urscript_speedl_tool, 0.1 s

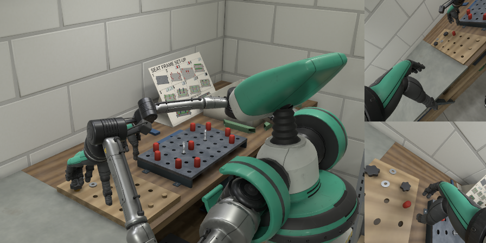R -181 683 1299, 1 100 1, -61 0 79, 55, tips 15 12 125, 24 81 126, 6 82 125, -10 40 66, -21 39 59. L -199 534 831, 0 100 0, 62 0 -78, 96, tips 15 12 123, 21 -106 124, 4 -106 125, -13 -107 122, -28 -104 102. Base. Camera 804, 0 40 92, 100 -1 0

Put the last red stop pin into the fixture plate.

speedl(in_tool([0.066, 0.000, 0.116, 0.00, 0.00, 0.00]), a=5) # right
rq_move(110) # right
set_thumb([0.000, 0.000, 0.000]) # right
set_index([0.000, 0.000, 0.000]) # right
set_middle([0.000, 0.000, 0.000]) # right
set_ring([0.000, 0.000, 0.000]) # right
set_little([0.000, 0.000, 0.000]) # right
speedl(in_tool([0.000, 0.000, 0.000, 0.00, 0.00, 0.00]), a=5) # left
rq_move(0) # left
set_thumb([0.000, 0.000, 0.000]) # left
set_index([0.000, 0.000, 0.000]) # left
set_middle([0.000, 0.000, 0.000]) # left
set_ring([0.000, 0.000, 0.000]) # left
set_little([0.000, 0.000, 0.000]) # left
set_base([0.000, 0.000, 0.00])
